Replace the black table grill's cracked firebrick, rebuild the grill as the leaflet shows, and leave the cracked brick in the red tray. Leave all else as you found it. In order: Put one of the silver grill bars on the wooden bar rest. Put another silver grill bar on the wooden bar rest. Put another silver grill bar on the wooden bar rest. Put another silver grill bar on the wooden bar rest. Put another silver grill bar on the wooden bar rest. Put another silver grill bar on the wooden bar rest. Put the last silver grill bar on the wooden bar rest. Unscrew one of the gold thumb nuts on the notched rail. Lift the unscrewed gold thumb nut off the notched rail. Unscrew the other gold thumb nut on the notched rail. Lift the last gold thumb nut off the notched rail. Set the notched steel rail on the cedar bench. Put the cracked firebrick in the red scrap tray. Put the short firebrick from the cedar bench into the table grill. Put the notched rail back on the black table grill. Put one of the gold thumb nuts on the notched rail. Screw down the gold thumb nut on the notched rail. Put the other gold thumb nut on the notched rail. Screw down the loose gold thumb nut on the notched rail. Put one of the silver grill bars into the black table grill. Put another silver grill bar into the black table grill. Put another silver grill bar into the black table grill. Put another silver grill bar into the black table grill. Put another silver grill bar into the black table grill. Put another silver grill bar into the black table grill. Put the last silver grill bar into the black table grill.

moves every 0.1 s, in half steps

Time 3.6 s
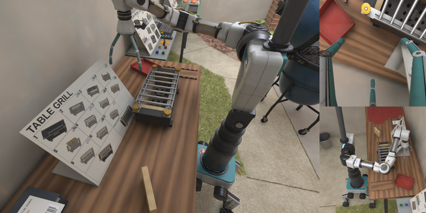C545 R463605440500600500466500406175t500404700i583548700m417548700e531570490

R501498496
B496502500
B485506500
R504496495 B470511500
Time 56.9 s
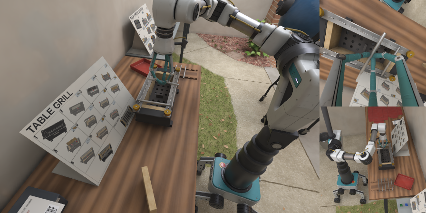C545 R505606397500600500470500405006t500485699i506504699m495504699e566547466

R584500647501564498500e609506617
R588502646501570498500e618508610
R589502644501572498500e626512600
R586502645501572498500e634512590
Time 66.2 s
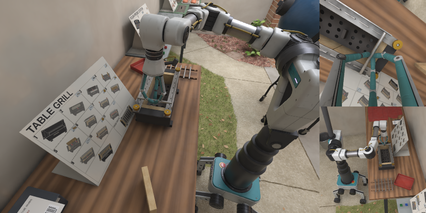C545 R497614376500600499479499402005t500485699i505504699m495504700e554552448

R515440516500502500500e513466511
R528442540500504500500
R551458578500516500500
R570478608500528500500
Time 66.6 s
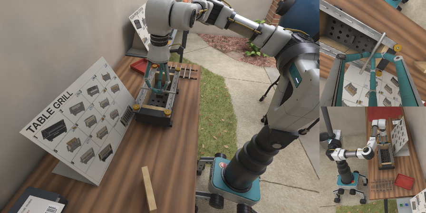C545 R502606384499600499474499403005t500485699i505504699m495504700e558547453

R583494629501544498500e585498624
R589500638501556498500
R591502638501562498500
R591502638501566498500
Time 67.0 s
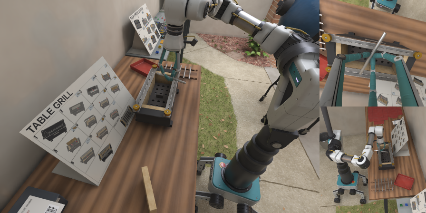C545 R517606408499600499445499416005t500485699i505504699m495504700e574547475

R589502638501566498500e625510602
R589502638501566498500e632512594
R591502638501566498500e642512584
R591502638501564498500
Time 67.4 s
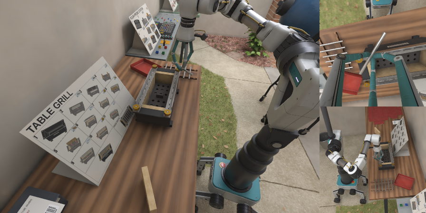C545 R532607433499600499417499444005t500485699i505504699m495504700e597549492

R591502638501564498500
R589506638501566498500
R587526633501566496500
R581550624501566498500
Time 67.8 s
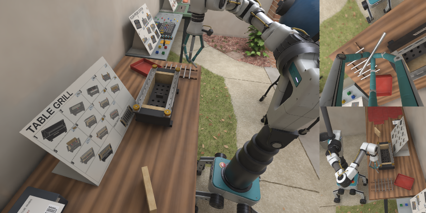C545 R546610456499600499402499479005t500485699i505504699m495504700e621554501

R573582611503564499500
R566604600503562499500
R560614587503552499500
R552610576501538498500
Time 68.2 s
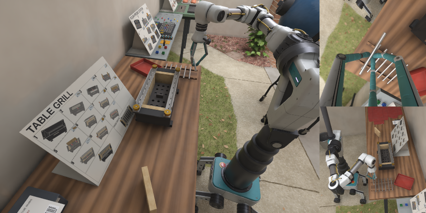C545 R557627474500600499401500513005t500485699i505504699m495503700e641564504

R539594556500522500500
R526572535502510501500
R513544517502504501500
R507520505
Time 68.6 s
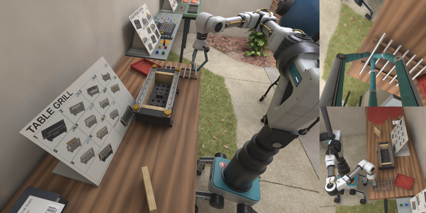C545 R562640480500600499402500520005t500485699i505504699m495503700e650569504

R502506501
hold
hold
R501496496
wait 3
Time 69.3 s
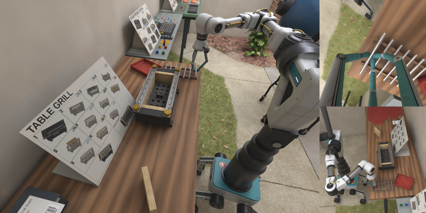C545 R562640481500600499402500521005t500485699i505504699m495503700e651569504

R498510499503502499500
R498522499504502499500e496498501
R498532499
R498530499
